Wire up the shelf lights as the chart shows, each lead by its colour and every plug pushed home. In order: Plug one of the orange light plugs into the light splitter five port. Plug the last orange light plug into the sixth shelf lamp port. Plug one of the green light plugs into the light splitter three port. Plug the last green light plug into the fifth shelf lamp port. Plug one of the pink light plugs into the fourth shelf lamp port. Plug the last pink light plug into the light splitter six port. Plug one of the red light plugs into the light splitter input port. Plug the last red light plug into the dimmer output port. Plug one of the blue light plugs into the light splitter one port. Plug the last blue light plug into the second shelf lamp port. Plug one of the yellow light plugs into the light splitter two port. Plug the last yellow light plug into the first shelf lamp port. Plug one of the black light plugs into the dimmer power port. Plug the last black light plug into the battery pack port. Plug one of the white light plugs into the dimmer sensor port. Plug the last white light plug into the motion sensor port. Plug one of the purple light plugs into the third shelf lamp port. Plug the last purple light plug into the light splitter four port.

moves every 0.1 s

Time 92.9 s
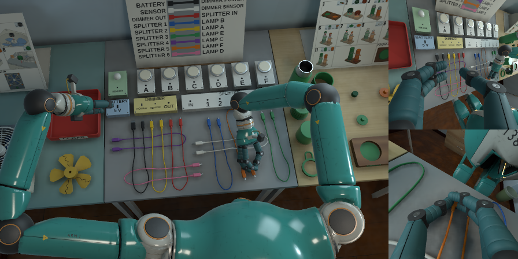C568 R552814340521554419419463454000t500492644i512499643m488512647e587730364 L433748369544582537589456491021t500519645i512482647m488482647e397714274

R500499500i500491495m500477489
R499496500
R499488500t500516491i500494497m500478490
R499479502500501499500t500511495i500498499m500483493
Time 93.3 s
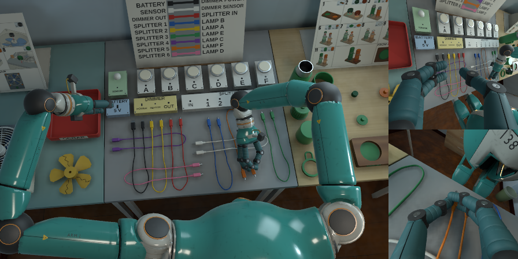C568 R551811340521555419419463454000t500493643i512499642m488512647e588728364 L433748369544582537589456491021t500519645i512482647m488482647e397714274

R497467505502505500500t500506498i500502501m500487495
R494457508504509500500
R491452512506514501500
R490451514507518501500i500499500
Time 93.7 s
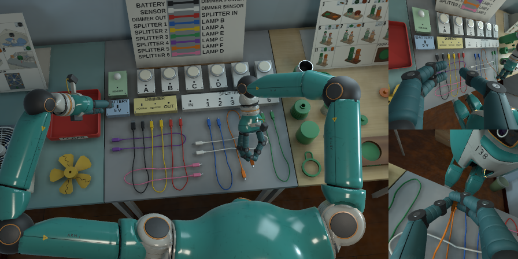C568 R548792344507561421412466466000t500491644i512501643m488512647e595715361 L433748369544582537589456491021t500519645i512482647m488482647e397714274

R489451516506521501500e524463484
R489452516506522501500
R488453516505522502500
R488454516505522503500
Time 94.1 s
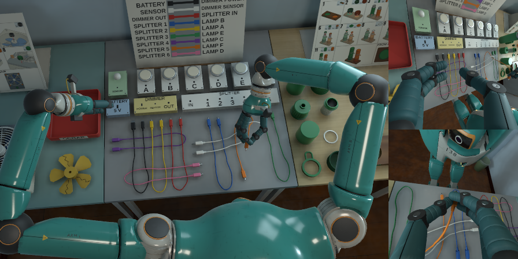C568 R543774351484567427406466490000t500491644i512501644m488512647e605700353 L433748369544582537589456491021t500519645i512482647m488482647e397714274

R488454517504523503500e528484483
R487454517503524503500e527488484
R488455517502524503500e521486483
R487454517501523504500e517485482
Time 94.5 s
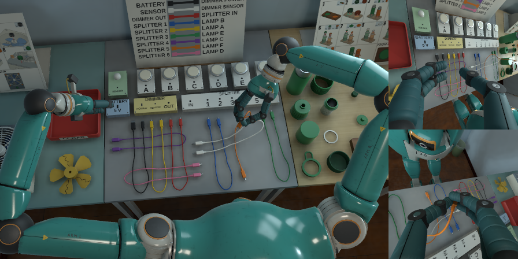C568 R536751360455569444411462525000t500491644i512501644m488512647e616693345 L433748369544582537589456491021t500519645i512482647m488482647e397714274

R487455517500523505500e519492485
R487455517500523506500e518494486
R487455517500522506500
R487455517499522507500
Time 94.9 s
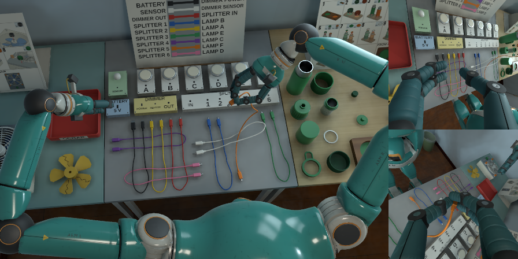C568 R530731368433564463428455553000t500491644i512501644m488512647e623689339 L433748369544582537589456491021t500519645i512482647m488482647e397715274

R486455517498522507500
R486456517498521507500
R487458516498517507500
R488463515498513507500
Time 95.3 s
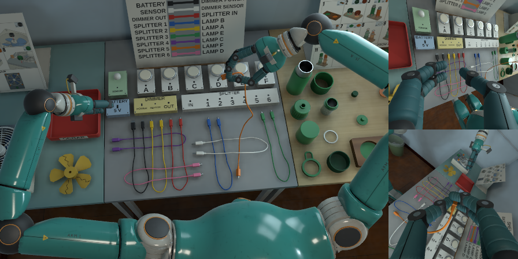C568 R524712376419556483451451572000t500491644i512501644m488512647e624684333 L433748369544582537589456491021t500519645i512482647m488482647e397714274

R490472512499508504500
R493481508500504501500
R497490504500501501500
hold
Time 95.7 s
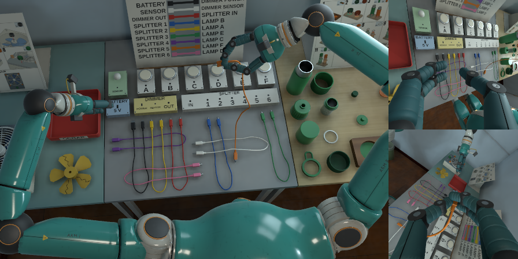C568 R521705379417554487456450575000t500491644i512501644m488512647e621682333 L433748369544582537589456491021t500519645i512482647m488482647e397714274

hold
hold
hold
hold
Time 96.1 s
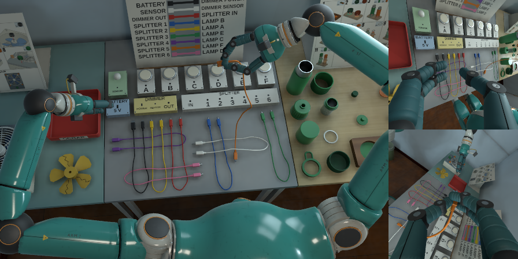C568 R521705379416553487456450575000t500491644i512501644m488512647e622682333 L433748369544582537589456491021t500519645i512482647m488482647e397714274

hold
hold
hold
hold
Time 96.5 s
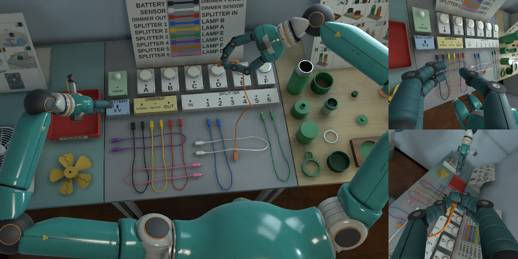C568 R521705379416553487456450575000t500491644i512501644m488512647e622682333 L433748369544582537589456491021t500519645i512482647m488482647e397714274

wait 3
Rt500507497m500486494
hold
R500500499
R502498490500497500500
R505496477500492500500
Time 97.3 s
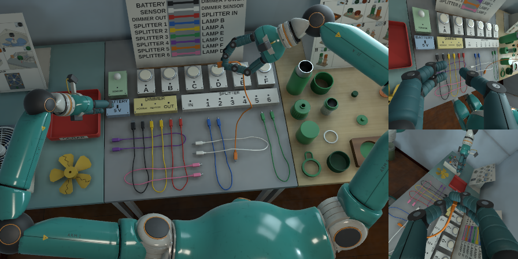C568 R521705377417553485455450574000t500491644i512501644m488512647e622682333 L433748369544582537589456491021t500519645i512482647m488482647e397714274

R508492468500485500500e504498496
R509489464500479500500
R508485462500477499500t500509496i500498499m500484493
R509482460500477499500t500512495i500496498m500482492
